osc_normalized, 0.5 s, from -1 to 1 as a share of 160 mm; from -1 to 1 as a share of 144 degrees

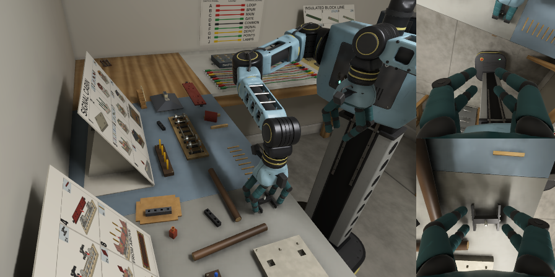R 497 10 21, 0 -1 -100, -97 26 -1, 60, tips 19 -38 131, 19 38 131, -19 38 131, -19 -38 131. L 317 69 211, -1 0 -100, 0 -100 0, 30, tips 19 23 131, 19 -23 131, -19 -23 131, -19 23 131. Base. Camera 964 313 588, -53 -62 -58, -78 62 4

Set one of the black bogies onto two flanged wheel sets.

[0.000, 0.002, -0.004, 0.000, 0.000, 0.000, 0.11, 0.000, 0.027, -0.001, 0.000, -0.031, 0.002, 0.000, -0.033, 0.000, 0.000, 0.037, 0.000, 0.000, 0.000, 0.000, 0.000, 0.000, 0.000, 0.46, 0.000, 0.000, 0.000, 0.000, 0.000, 0.000, 0.000, 0.000, 0.000, 0.000, 0.000, 0.000, 0.000, 0.000, 0.000]
